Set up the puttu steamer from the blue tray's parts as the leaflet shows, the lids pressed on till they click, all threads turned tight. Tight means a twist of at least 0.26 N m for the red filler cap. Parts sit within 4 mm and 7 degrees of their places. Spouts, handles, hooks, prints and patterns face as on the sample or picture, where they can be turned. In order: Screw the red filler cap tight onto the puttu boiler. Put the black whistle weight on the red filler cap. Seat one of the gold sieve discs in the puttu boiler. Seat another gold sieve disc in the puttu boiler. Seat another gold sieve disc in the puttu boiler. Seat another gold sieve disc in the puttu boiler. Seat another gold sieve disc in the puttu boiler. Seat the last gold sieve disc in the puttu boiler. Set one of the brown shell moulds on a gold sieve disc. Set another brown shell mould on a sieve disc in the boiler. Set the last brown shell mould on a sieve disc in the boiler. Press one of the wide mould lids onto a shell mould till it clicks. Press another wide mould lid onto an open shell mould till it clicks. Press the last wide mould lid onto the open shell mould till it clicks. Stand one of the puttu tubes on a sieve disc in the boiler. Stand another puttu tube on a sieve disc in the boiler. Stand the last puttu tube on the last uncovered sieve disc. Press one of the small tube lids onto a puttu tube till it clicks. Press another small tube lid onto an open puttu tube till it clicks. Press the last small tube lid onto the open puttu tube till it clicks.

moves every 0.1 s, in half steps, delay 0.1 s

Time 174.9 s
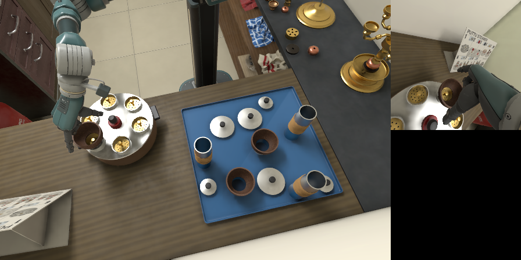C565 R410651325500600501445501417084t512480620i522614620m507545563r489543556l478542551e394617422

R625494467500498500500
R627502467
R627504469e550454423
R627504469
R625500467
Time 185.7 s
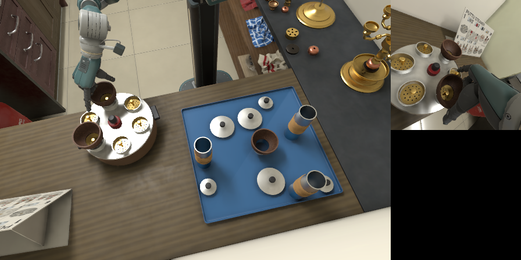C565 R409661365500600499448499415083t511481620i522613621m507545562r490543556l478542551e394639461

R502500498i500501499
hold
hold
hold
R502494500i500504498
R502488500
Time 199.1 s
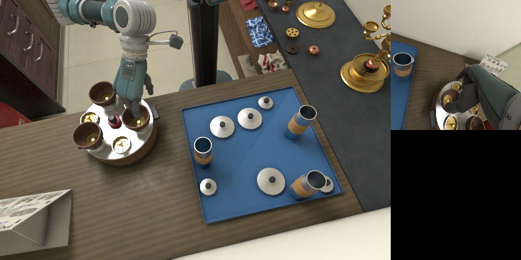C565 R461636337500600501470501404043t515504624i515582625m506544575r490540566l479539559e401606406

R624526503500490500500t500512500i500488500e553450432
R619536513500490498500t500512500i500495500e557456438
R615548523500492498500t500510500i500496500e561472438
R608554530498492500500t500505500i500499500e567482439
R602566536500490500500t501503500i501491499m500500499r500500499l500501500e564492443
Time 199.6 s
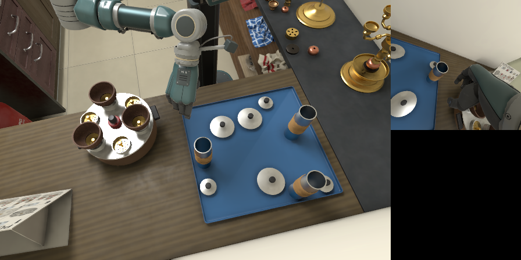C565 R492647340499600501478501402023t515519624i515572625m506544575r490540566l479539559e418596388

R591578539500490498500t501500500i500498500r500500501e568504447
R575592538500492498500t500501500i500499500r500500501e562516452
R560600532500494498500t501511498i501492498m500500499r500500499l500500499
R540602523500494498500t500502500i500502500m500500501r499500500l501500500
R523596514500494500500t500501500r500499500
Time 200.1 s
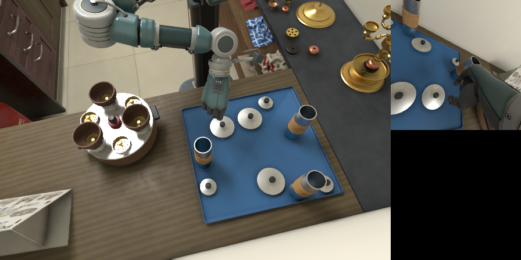C565 R511671348500600502485502401013t516526624i516564624m507544573r490540565l479539559e434601375

R507574509i499506501r500500501l500500501
R502550504
R502526502
R502512502
hold
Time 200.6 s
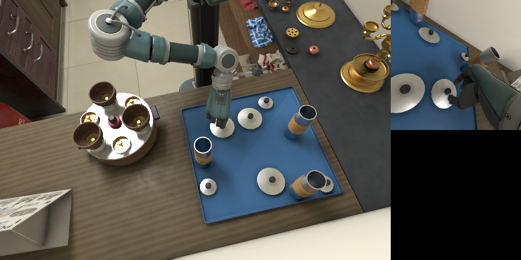C565 R512684349500600502487502401018t515524624i515570625m507544575r490540567l478539560e437607373

hold
hold
R500512502498500500500
R500526502
R502530502
R502526502
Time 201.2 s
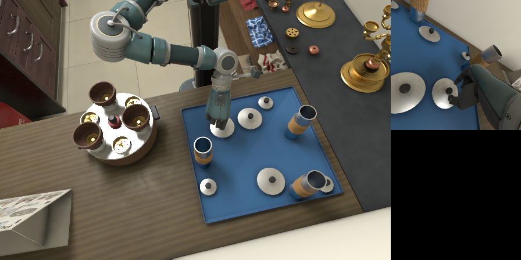C565 R511687349500600501487501401018t515524624i515570625m507544575r490540567l478539560e437608373

R502522502
R502518504e508502497
R502510502e504500498
hold
R500498502
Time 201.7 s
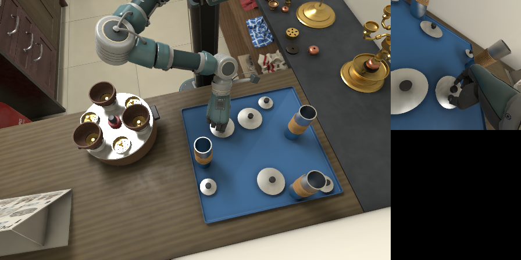C565 R512692349500600501487501401018t515524624i515570625m507544575r490540567l478539560e439610372

hold
Rt500502500i500498500
R502500502t500504500i500496500
R502502502t500504500i500496500
Rt500504500i500495500
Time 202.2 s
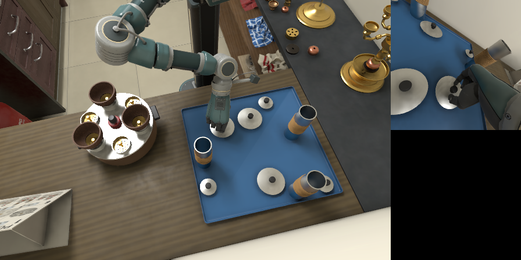C565 R512692349500600501487501401014t515526624i515567625m507544575r490540567l478539560e439610372

R500502502t499503500i500496500
Rt499503500i500495500
R500500504t500499500i501494500
R500498504i501494500
Rt500499500i501492499
R502496502i501492499
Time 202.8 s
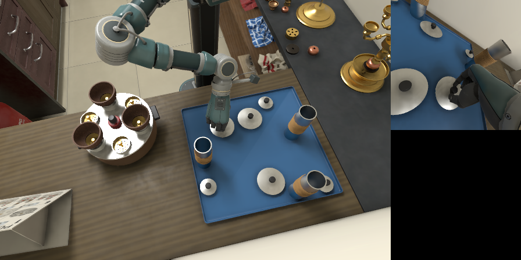C565 R512692349500600501487501401011t515527624i516562626m507544575r490540567l478539560e439610372

R502490502i501493500
R502476502t500507499i500495499r500500499
R498460502498502500500t501519495i502486494m500500497r500500497l501500498
R488432499500506500500t503528490i504477488
R474408494500508500500t503530489i505474486m500500497r500500497l501500497
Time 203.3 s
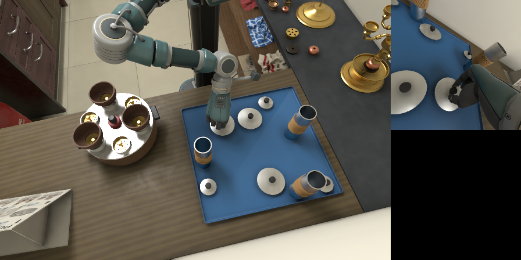C565 R511688349500600500486500401008t515527625i516557626m507544574r490540565l479539559e438608372

R453396486500508500500t504529489i505472486m500500497r500500497
R431398479500510500500m500500497r500500497l501500498
R414408474500512502500m500500497r500500497l500500498e419480560
R404418473500512502500m500500497r500500497l500500498e417490568
R396430472500512500500e422506572
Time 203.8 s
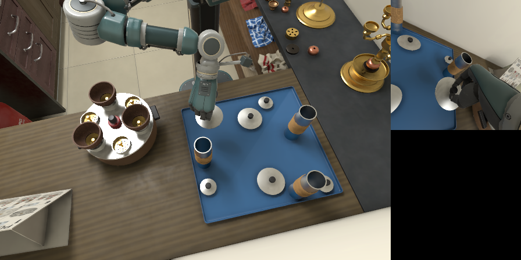C565 R497663344500600500478500403006t514529624i517557626m507544569r490540561l479539555e422600384

R390440472500512500500m500500497r500501497l500501498
R386448472500514500500
R386450474500514502500t506529489m500500497l500501498
R383454475500514502500
R381456477500514502500m500501498r499501499l500501499
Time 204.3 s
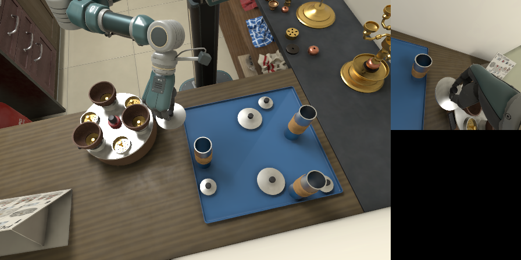C565 R467648336501600501466501406006t514529624i517557626m507544565r490541557l478541552e404605402

R379456479500514500500
R379458481500514500500
R379462483500512500500r500502499
R379466485500512502500
R377480487500512502500
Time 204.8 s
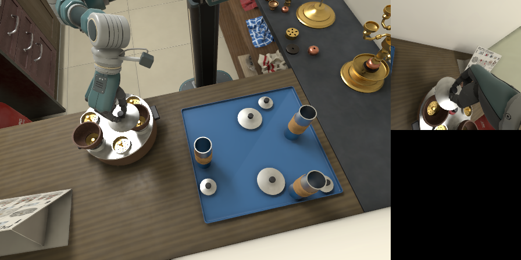C565 R431636330501600501454502411007t515529624i517557626m507545563r490543556l478542551e396613417

R378498489500512502500e490524529
R398530492498512500500e492528529
R424556496498510500500e492528529
R458558499498506502500
R484548501500504502500
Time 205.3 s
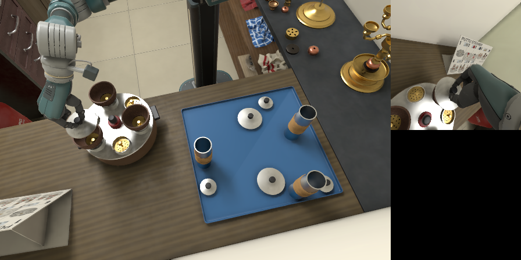C565 R405642327501600501446502416007t515529624i517557626m507545563r490543556l478542551e393619424

R498528502
R502512502
hold
R502498504
hold
hold
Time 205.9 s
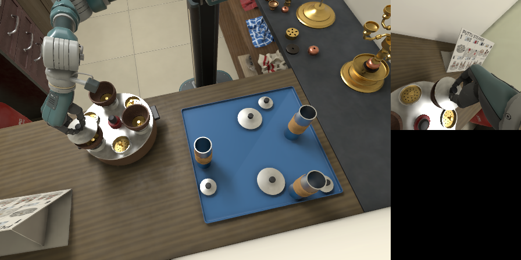C565 R404648327501600501445501417007t515529624i517557626m507545563r490543556l478542551e393620425

R502498502
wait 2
R502500502498500502500
R502502500496500502500
R502506500494500502500
R504510500494500502500
R504514502
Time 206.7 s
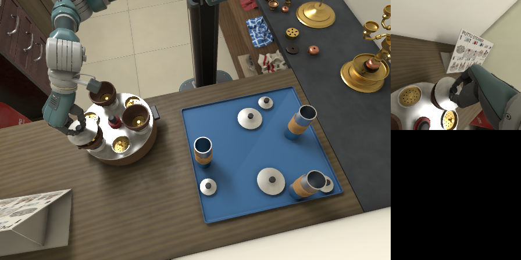C565 R404649327499600498445498417007t515529624i517557626m507545563r490543556l478542551e393620426

R502516502t506529489
R500516504
R500512504
R502510502
R502508502
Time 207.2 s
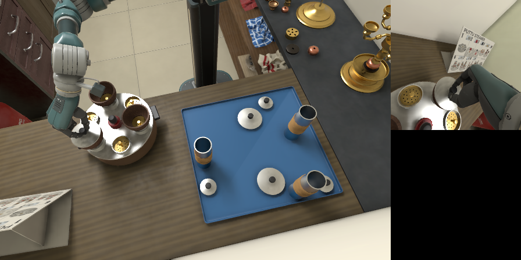C565 R404654327499600497445497417007t517529624i517557625m507545563r490543556l478542551e393621427

R502512504
R502518504
R502522504
R500526504
R500528504t501528489
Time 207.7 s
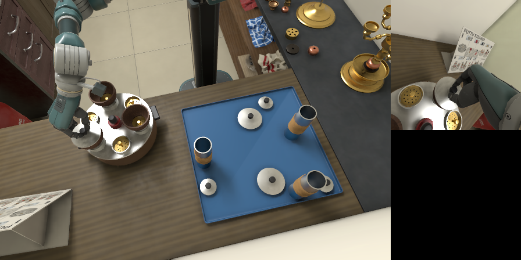C565 R404654327499600496445496417007t517529624i516557626m507545563r490543556l478542551e392621427

hold
hold
R500534504
R500538504
R500544504
R500546504
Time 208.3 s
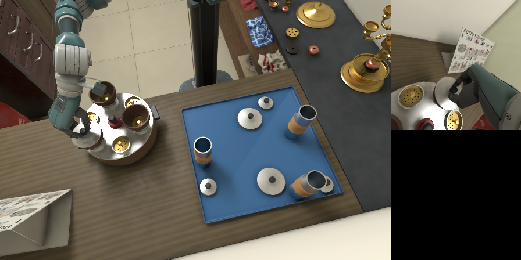C565 R404654327500600495445496417007t517529624i516557626m507545563r490543556l478542551e392621428

hold
hold
R500536504
R500524504e500510504
R500514502
R500504502
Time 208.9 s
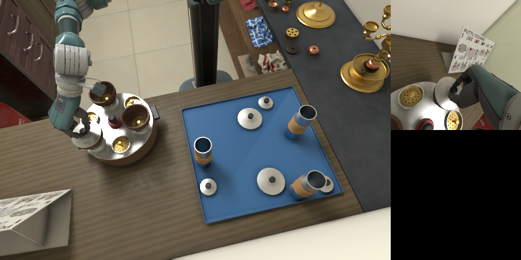C565 R404654327500600496445496417007t517529624i516557625m507545563r490543556l478542551e393622427

R500496502
R500488502
R502486502
hold
hold
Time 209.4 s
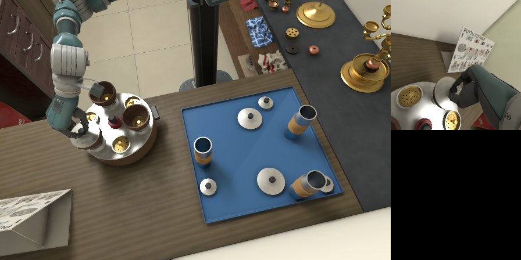C565 R403653326499600498445498417007t516529624i516557626m507545563r490543556l478542551e393621427

hold
hold
R502504504
R504510504
R504510504
R502506502
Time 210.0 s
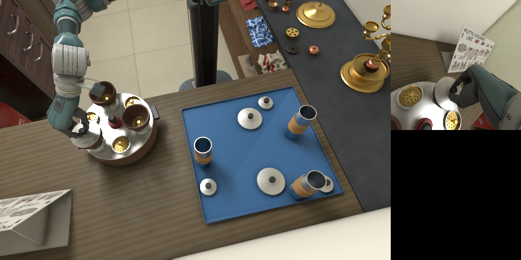C565 R404654327499600497445497417007t516529624i516557626m507545563r490543556l478542551e393621427

hold
hold
Rt502522493i503478491
Rt501508498i501492497
R502502502t500499500i499500500
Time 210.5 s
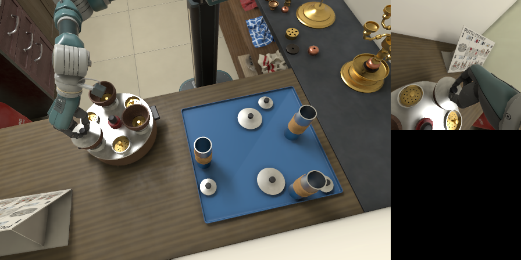C565 R404654327499600497445497417007t516529624i518557626m507545563r490543556l478542551e393621427

Rt500499500i497501500
R502498502t501498500i499502500
R500494504t501498500i499502500
R502480504t501495500i499507499m500500502r500499501l500499501
R508466503500498500500t500493500i499511499m500501504r500500503l500499504
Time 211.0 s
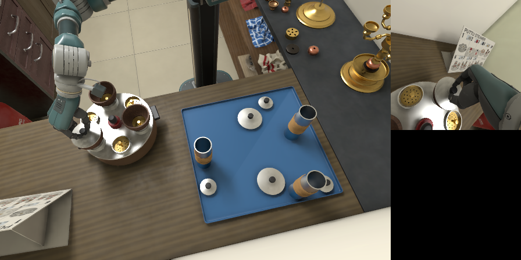C565 R404654327499600497445497417012t516526624i516560626m507545563r490543556l478542551e393621427

R536452503500494500500t499496500i499509499m500500505r500499505l500499503
R566448503500490500500t499501500i499505500m500498507r500497505l501498503
R600470505500488500500m500498507r500498505l501498503
R620500507502486500500m500498504r500499505l501499503
R628518509502484500500i500499500m499500502
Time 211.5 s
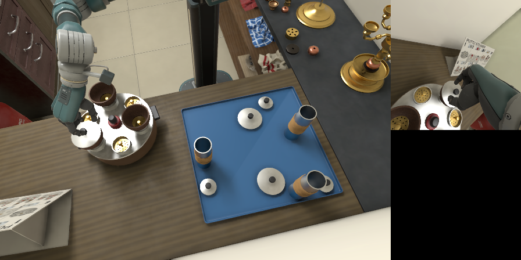C565 R419644327499600497451498413019t515523624i515571625m507543572r490540563l479539557e394616420

R627524513502482500500m499500502l500500502
R627528517500482500500
R627528519500480498500
R627526521502480498500e528470450
R624526525502480498500e536466445
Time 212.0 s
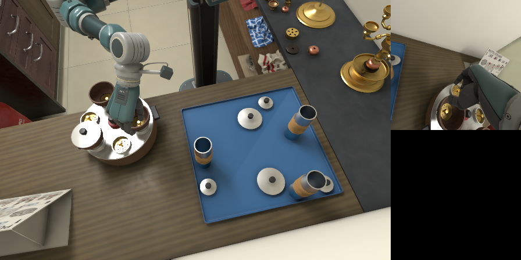C565 R450651330499600498465498407018t515523624i515570625m506543574r490540566l478539559e398611411

R624526529500480500500e538464443
R624526531500482500500
R624526533502482500500
R624526535502480498500
R623526539500480498500e571476435
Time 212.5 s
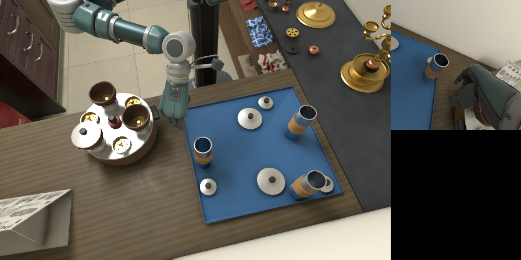C565 R483658337499600500481499402018t515523624i515570625m506543574r490540566l478539559e411602393

R621524543500482498500e583472436
R621524545500482500500
R619526547502482500500
R617534549502484500500
R609542548500486500500
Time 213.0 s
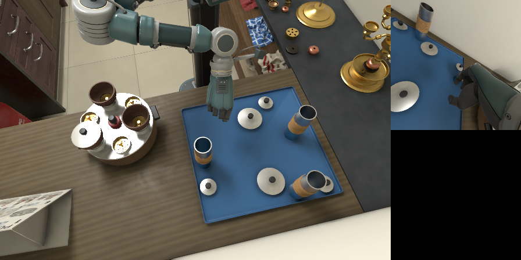C565 R518666349500600501500501400018t515523624i515570625m506543574r490540566l478539559e441596373

R593556541500486498500
R574564536500488498500
R544560523500492500500
R521548512500494500500e529522492
R506528504
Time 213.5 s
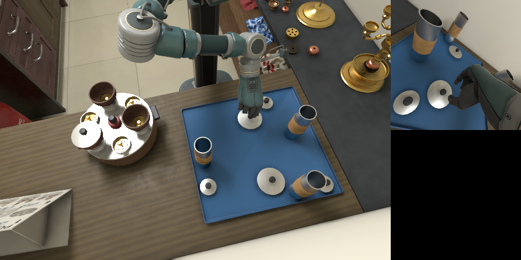C565 R537680357499600501509501400018t515523624i515570625m506543574r490540566l478539559e458602366

R502512502
hold
hold
hold
R500514502
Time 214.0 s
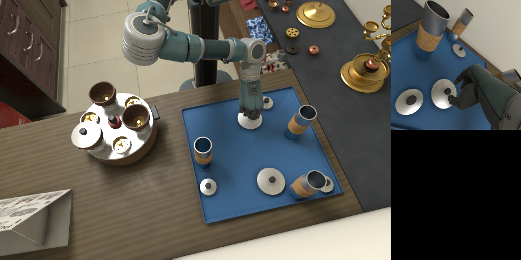C565 R538684357500600501511501401018t515523624i515570625m506543574r490540566l478539559e460604366

R502526502
R502532504
R502528502
R502524502
R502518502
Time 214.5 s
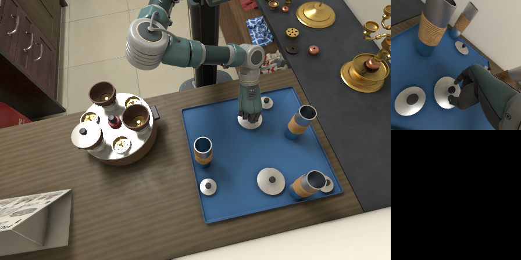C565 R538691357500600501511501401018t515523624i515570625m506543574r490540566l478539559e461608365

hold
hold
hold
R502500502t500504500i500496500
R502502502
Rt500504500i500495500
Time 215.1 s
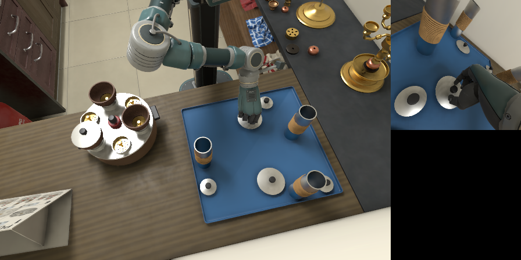C565 R538692357500600501511501401015t515525624i515569625m506543574r490540566l478539559e462609365

R500502502t500503500i500495500
R500500502t500503500i500495500
R500498502t500501500i500495500
R500496502t500498500i501493500
R500490502i501493500
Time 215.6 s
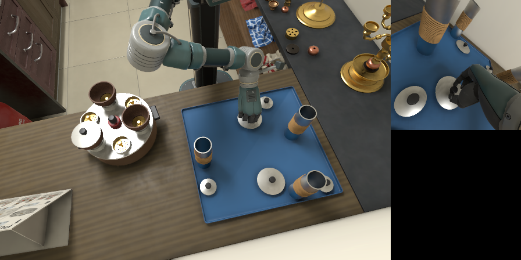C565 R538692357500600501511501401010t515528624i515563626m506543574r490540566l478539559e461609365

R502476502t500499500i501493500
R502456502i500493499
R500426502500502500500
R494398498500504500500t501512497i502489496m500500498r500500499l501501500
R477386484500506500500t502524493i504480491m501500497r500500497l501501498
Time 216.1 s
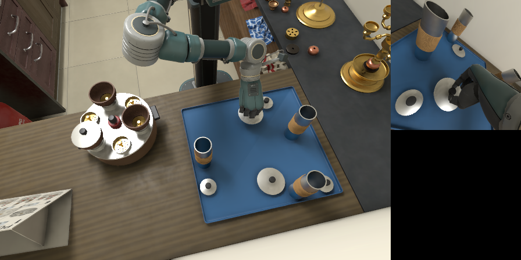C565 R538680357500600501510501400010t515525625i516556626m506543574r490540566l478539559e459604366

R456388469500510500500t503531489i505474487m501500497e438442525
R431402453500512502500m500500497r500500497l501500497e419456532
R414418446500512502500i505473486m500500497r500500497e411474540
R402436445500512500500m500500497l500500498e402490547
R394446448500514500500m500500497r500500497l500500498
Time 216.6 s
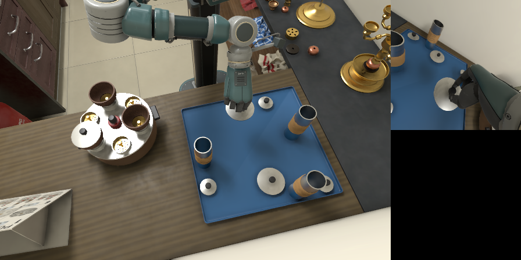C565 R518654344500600501499501400006t514528624i517555626m506543569r490540561l479539555e436591376

R385458453500516500500
R381466459500516502500t505529489m500500497r500501497l500501498
R376472471498516502500
R373476481498516500500m500500497r500501498l500501498
R370478494500516500500
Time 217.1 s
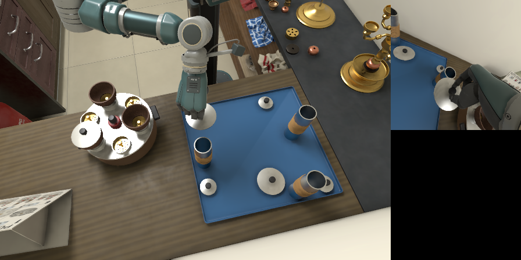C565 R489645335500600501486501401006t514528624i517555626m506543565r490541558l479540553e417596388

R369480504500516502500
R372480517500516502500t506529489m500501499r499501499l500501499
R374480529500516502500
R377482539500516500500
R378482547500514500500
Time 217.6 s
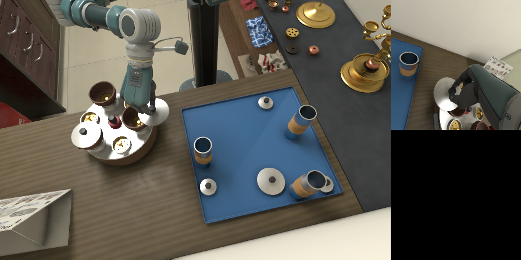C565 R451640339501600501471501404007t514528624i517555626m506544563r490542556l478542551e397612414

R381482557500514502500e471574588
R387484566500512502500
R392492572502512500500
R394502576502512500500e498572588
R406520573500510502500e503562594
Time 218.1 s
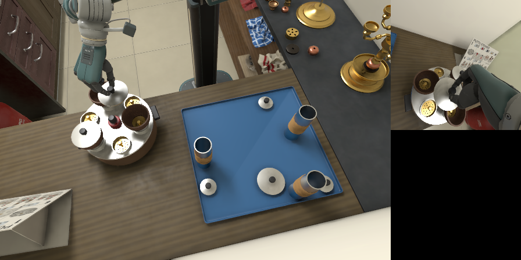C565 R424637354501600501461501408007t514528624i517555626m506544563r490542556l478542551e392628433

R425536563500508502500e505544599
R453544543
R476542522500504500500t506529489i504474487m500501499r500501499
R493528508
R500512500502502502500
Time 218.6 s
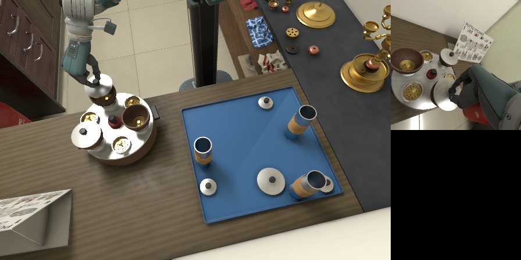C565 R409647366501600501456501410007t515528624i517555626m506545563r490543556l478542551e394639456

hold
hold
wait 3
R504500500
hold
hold
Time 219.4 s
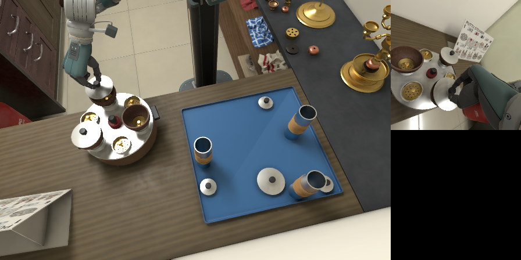C565 R409648366500600501455501411007t516528624i517555626m506545562r490543556l478542551e393639455

R504498500
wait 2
R500500500496500498500
R498504498494500498500
R498506498494500500500
R500508498496500500500
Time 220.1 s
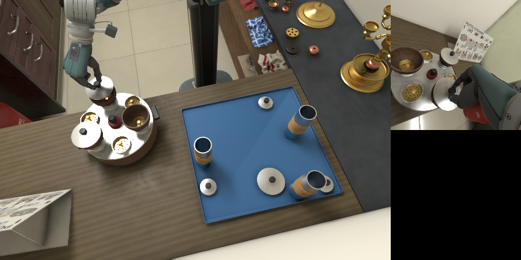C565 R409648365501600499455500411007t516528624i517555626m506545562r490543556l478542551e394639456

R502512500e503514510
R502516500498500500500
R502514500
R502512502
R502510502
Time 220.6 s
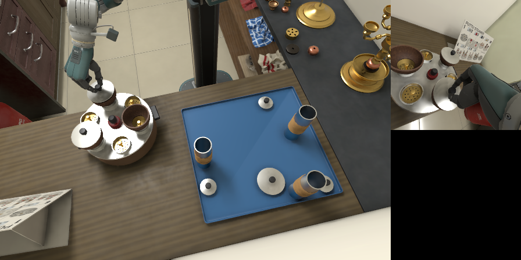C565 R409652365501600497455498411007t516528624i517555626m506545562r490543556l478542551e395642459

R502510500
R502514500
R502518500
R502524502
R502528502e505510512
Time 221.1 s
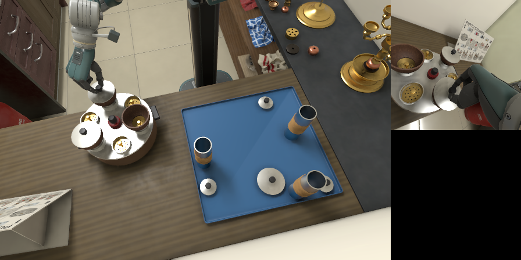C565 R409653365501600496455497411007t516528624i517556626m506545562r490543556l478542551e395642460

Rt502528490i505472486e505512508
hold
hold
hold
R502532502
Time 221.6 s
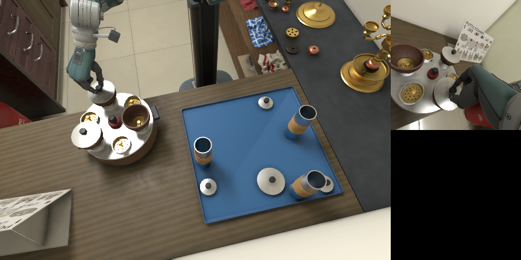C565 R409653365501600495456496411007t515529624i516556626m506545562r490543556l478542551e395642460

R502536502
R502540502
R502542502
hold
hold
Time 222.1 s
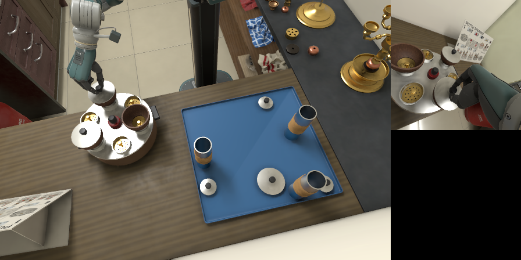C565 R409654365501600495455495411006t515529623i516556626m506545562r490543556l478542551e395642460

R500532500
R500522500
R500514500e502504502
R500506500e502504498
R502498500e500500500
R502492500e500498498
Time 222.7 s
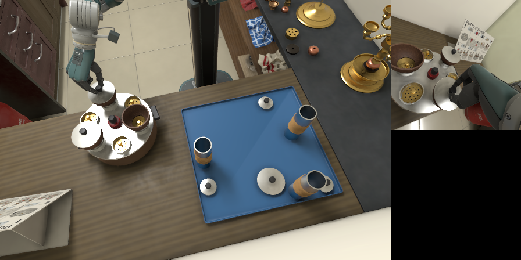C565 R409653365501600497455498411007t515528624i516556626m506545562r490543556l478542551e395642459

R502492500
R504492500
hold
hold
hold
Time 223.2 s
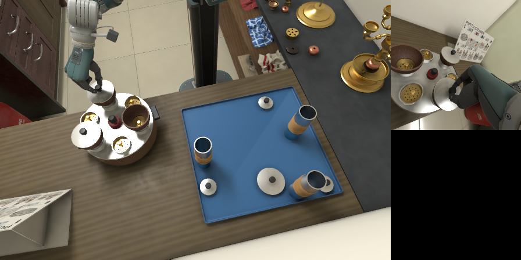C565 R409652365501600497455498411007t515528624i516556626m506545562r490543556l478542551e395642459

R502504500
R504510502
R504512502
R502510502
R500510500
